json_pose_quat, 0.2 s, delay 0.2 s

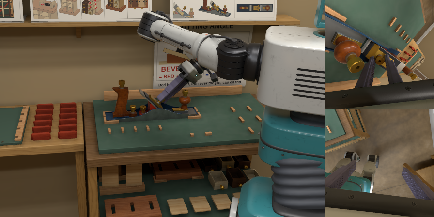R 269 -200 302, 0 0 -100, 0 -100 0, 128. L 341 504 90, -32 63 -70, -85 14 51, 28. Base. Camera -977 162 682, 88 23 -42, 27 -96 4
{"right": {"position": [0.269, -0.200, 0.302], "rotation": [0.000, -1.000, 0.000, 0.000], "gripper": 0.128}, "left": {"position": [0.341, 0.504, 0.090], "rotation": [0.059, -0.537, 0.751, 0.380], "gripper": 0.028}, "base": [0.000, 0.000, 0.000]}

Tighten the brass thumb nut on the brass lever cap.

{"left": {"rotation": [0.183, -0.761, 0.525, 0.333]}}
